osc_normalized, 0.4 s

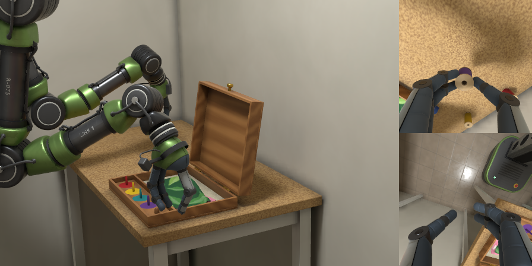R 313 -412 122, 0 0 -100, -42 91 0, 30, tips 0 -24 145, 12 23 146, -12 23 147. L 574 268 108, 1 0 -100, 78 62 1, 23, tips 0 20 145, 12 -20 147, -12 -19 146. Base. Camera -206 -1641 674, 42 87 -28, 90 -44 -4

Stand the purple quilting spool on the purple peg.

[0.000, -0.002, -0.001, 0.000, 0.000, 0.000, 0.52, 0.000, 0.000, 0.000, 0.000, 0.000, 0.000, 0.000, 0.000, 0.000, -0.263, -0.520, 0.000, -0.004, -0.003, -0.154, 0.88, 0.000, 0.000, 0.000, 0.000, 0.000, 0.000, 0.000, 0.000, 0.000, 0.000, 0.000, 0.000]
